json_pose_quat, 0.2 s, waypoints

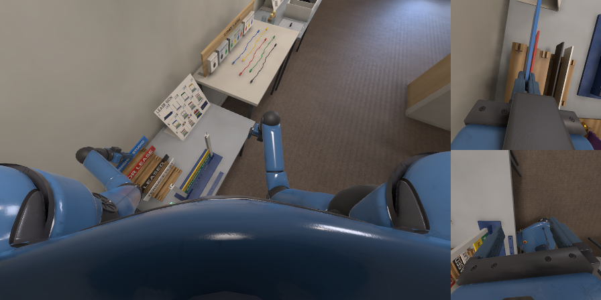R 502 -197 305, 14 2 -99, -35 -93 -6, 94. L 457 560 224, 38 -20 -91, -49 -87 -1, 9. Base. Camera 92 0 1039, 43 -1 -90, -3 -100 0
{"right": {"position": [0.502, -0.197, 0.305], "rotation": [0.020, -0.981, 0.180, -0.068], "gripper": 0.094}, "left": {"position": [0.457, 0.560, 0.224], "rotation": [0.049, 0.945, -0.246, 0.212], "gripper": 0.009}, "base": [0.000, 0.000, 0.000]}

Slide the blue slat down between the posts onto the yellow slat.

{"right": {"position": [0.502, -0.198, 0.305], "rotation": [0.021, -0.981, 0.180, -0.068]}, "left": {"position": [0.449, 0.511, 0.245], "rotation": [0.051, 0.945, -0.247, 0.208], "gripper": 0.000}}
